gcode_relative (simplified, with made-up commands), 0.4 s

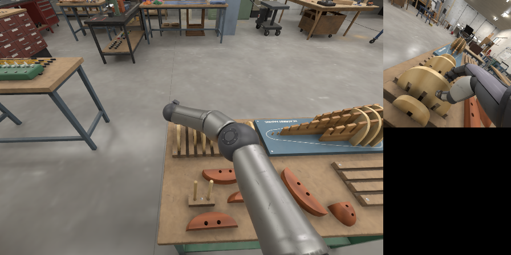R 632 -74 131, 29 -19 -94, 0 -98 20, 26, tips 13 20 104, 20 59 105, 5 59 105, -8 34 55. Base. Camera 132 -3 648, 69 -2 -72, -3 -100 0

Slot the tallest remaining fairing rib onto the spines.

G91 G1 X0.0 Y0.0 Z0.0 A0.0 B0.0 C0.0 S15.3
M100 (thumb) 0.4 5.1 0.0
M100 (index) 0.0 -6.9 0.1
M100 (middle) 0.0 -5.1 0.0
